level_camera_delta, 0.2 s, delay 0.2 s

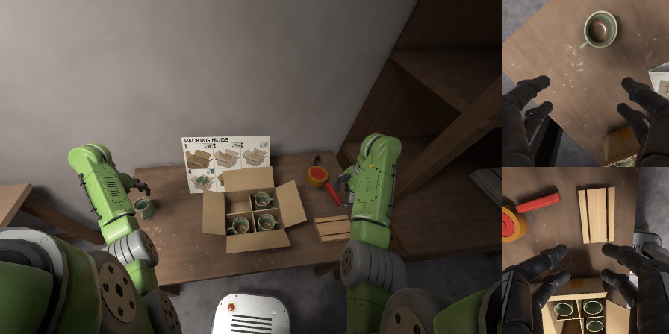R 354 638 362, 1 100 0, 6 0 -100, 40, tips 18 -28 147, 18 28 146, -18 28 146, -18 -28 146. L -450 667 351, 0 100 -1, 47 1 88, 85, tips 19 51 147, 18 -51 147, -18 -50 147, -18 51 147. Base. Head 5 52. Camera 897, 0 79 61, 100 0 0

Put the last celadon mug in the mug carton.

R499500501500500500501t500500500i500500500m500500500r500500500 L447551558501447501501t500500500i500499500m500500500r500500500 E500500
